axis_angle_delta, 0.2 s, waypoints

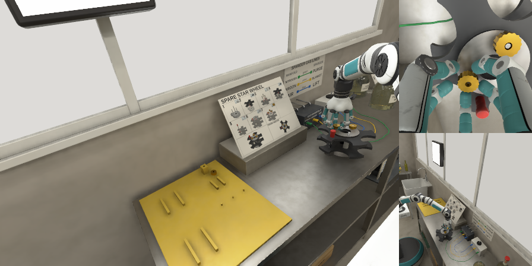R 525 -530 953, 0 0 -100, -51 86 0, 39, tips 0 -27 147, 26 -8 147, 16 22 147, -16 22 147, -26 -8 147. Base. Camera 105 424 1489, 78 -39 -48, -52 -84 -16

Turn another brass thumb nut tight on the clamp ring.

position: -0.1 0.0 0.0; rotation: 0.06 0.06 -1.00 1.0; gripper: 3.4; thumb: 0.0 0.5 0.0; index: -0.4 0.1 0.0; middle: -0.2 -0.3 0.0; ring: 0.2 -0.3 0.0; little: 0.4 0.1 0.0
base: 0.0 0.0 0.0
